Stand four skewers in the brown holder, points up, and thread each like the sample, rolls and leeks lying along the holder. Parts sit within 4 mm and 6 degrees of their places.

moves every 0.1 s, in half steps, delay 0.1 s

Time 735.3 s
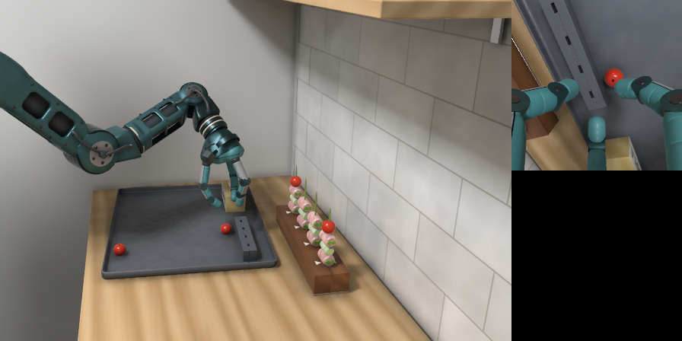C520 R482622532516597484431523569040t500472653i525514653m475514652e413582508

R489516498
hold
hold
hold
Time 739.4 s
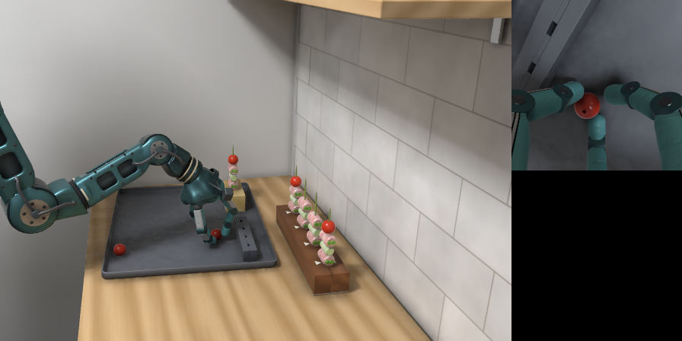C520 R476635523522597505406523476030t500475652i516509651m477513652e393599482

Rt500499500i505503501
R500494500t500502500i501501501m502499500
R500484500
R500468500500504500500
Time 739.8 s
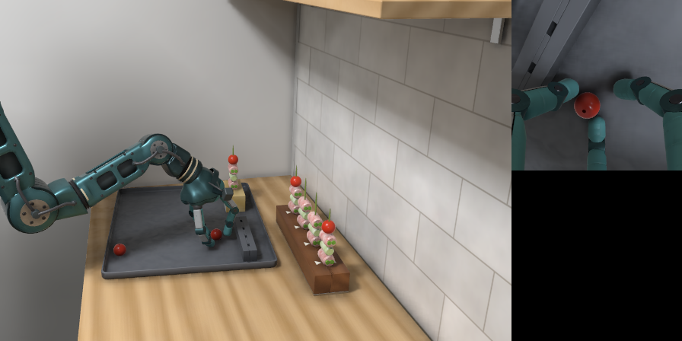C520 R476635523522597505406523476040t500472653i524514652m475514653e393599482

R500452500502510501500
R502454504504522505500
R503472507509540508500
R504488508511556512500
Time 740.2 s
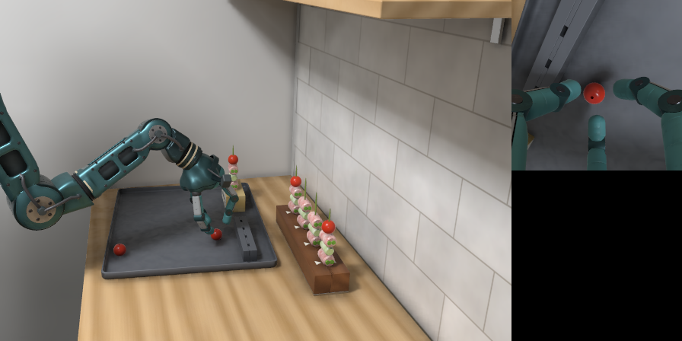C520 R476626524521598504404522484037t500473653i523514653m476514653e396598485

R504498508514568515500
R504500508514568515500
R503500507512558511500
R501498506507542507500
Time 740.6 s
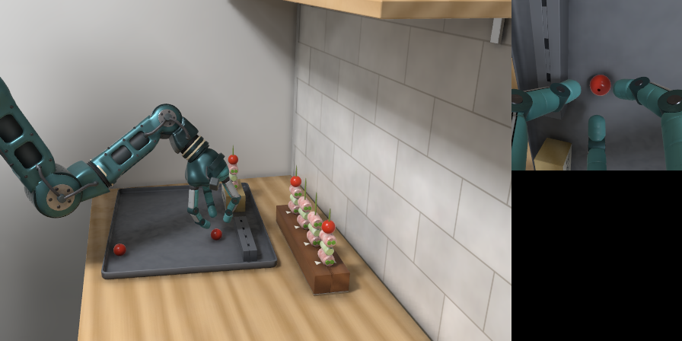C520 R477625525514599507407510536037t500473653i523513653m476514653e404594492

R501500503504524505500
R501500503502510504500
R500500500
hold
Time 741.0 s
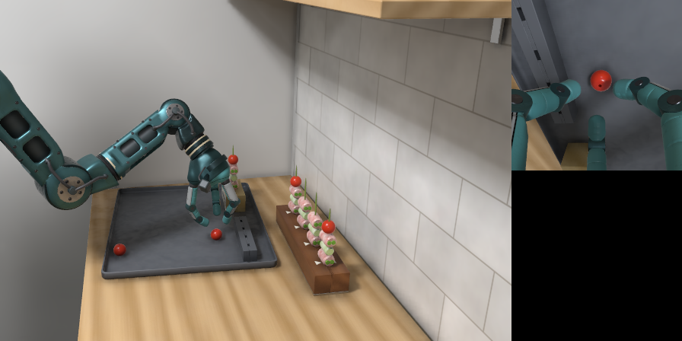C520 R477625526512599508414506551037t500473653i523513653m476514653e406593494

hold
hold
R500508500
R500520500498500499500
R500534500
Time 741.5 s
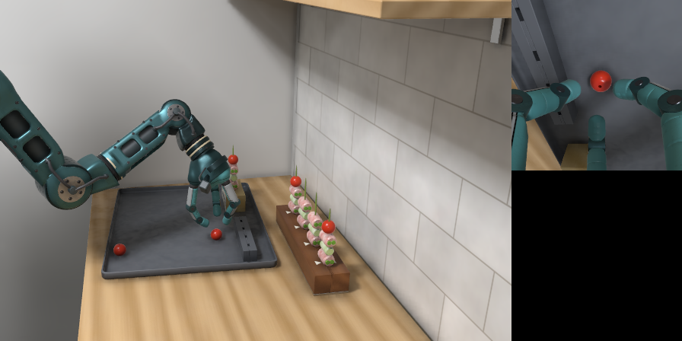C520 R477626526512599508414506551037t500473653i523513653m476514653e406593494

R499540502
R497536501
R500528500t500503500i497498500m503498500
R500518500t500509500i492495500m507496500
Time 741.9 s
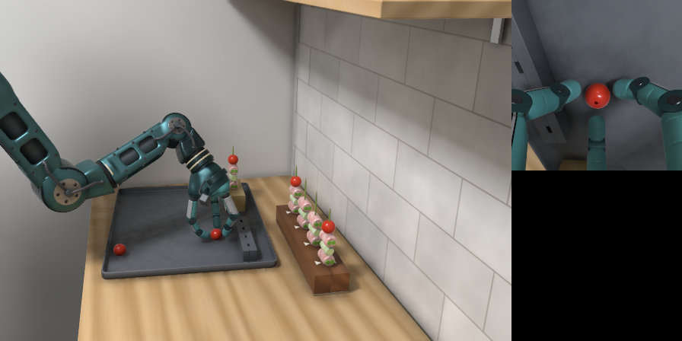C520 R477634526512599507414507551037t500473653i523513653m476514653e404594493

Rt500512500i489493500m511494500
R500502500t500511500i489494500m511494500
Rt500502499i496498498m504498498
Rt500502497i495497496m505497496
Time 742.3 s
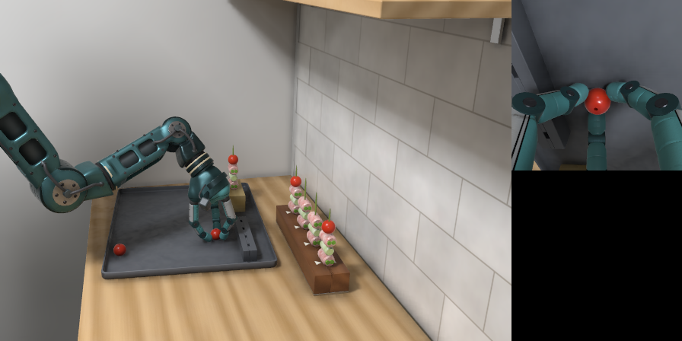C520 R477635526512599507414507551021t500482654i517510655m483510655e404594493

hold
Rm504498497
Ri496498498
R503494499
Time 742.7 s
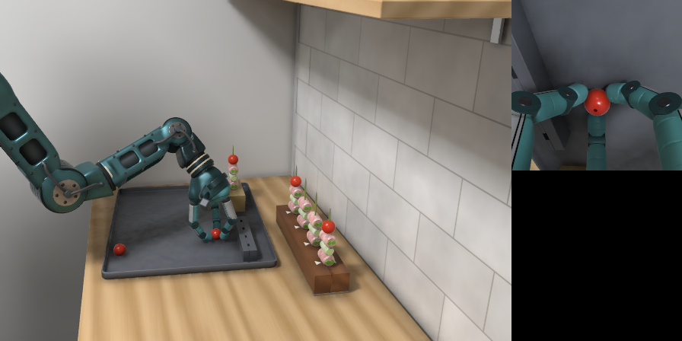C520 R477635526512599507414507551022t500481652i516509652m483510652e404594492

R507484500
R524462500
R547434498498498499500
R569412498498496499500
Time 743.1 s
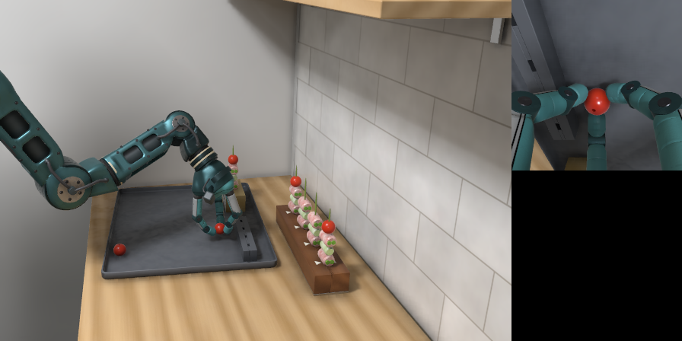C520 R481630526512599507414507550021t500481652i516509652m483510652e406593493

R587402496498494499500
R597398496498492499500
R600396495497494501500
R600402498498494499500
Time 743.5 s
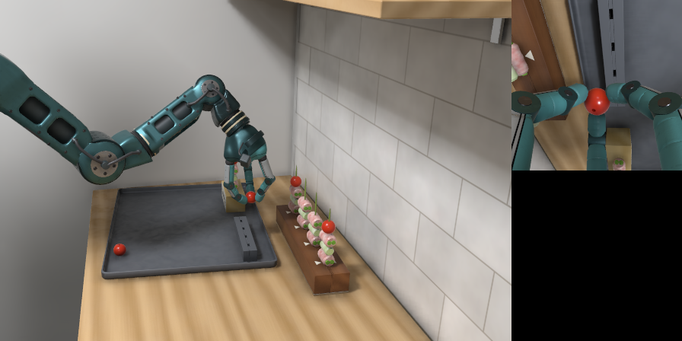C520 R499609525512599506412508546021t500481652i516509652m483510652e422581499

R600414498498494499500
R592438497498494499500
R577466497
R555488496499496497500
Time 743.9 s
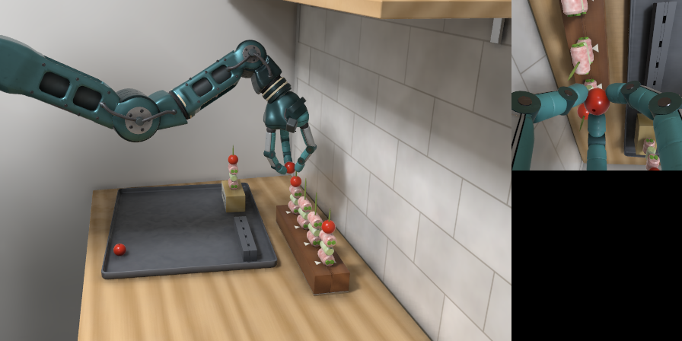C520 R520593524511599505410508542021t500481652i516509652m483510652e440561502

R532498500
R513502502
hold
R500500500
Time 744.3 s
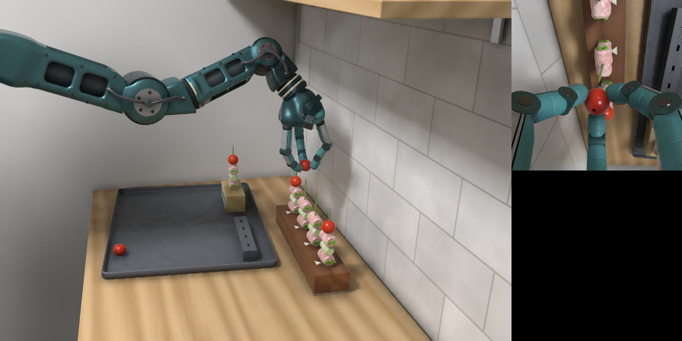C520 R526592524512599505409509541021t500481652i516509652m483510652e445552502

hold
hold
R501506496502500497500
R500510493506500494500i496497498m503497499
R500512490509500494500
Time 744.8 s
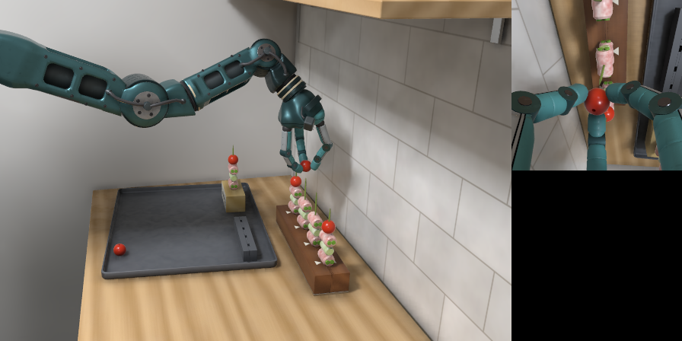C520 R526593524514599506409510541021t500481652i516509652m483510652e444553502

R500510490509500494500
R500510493
R499510497
R500508500i497497498m503497499
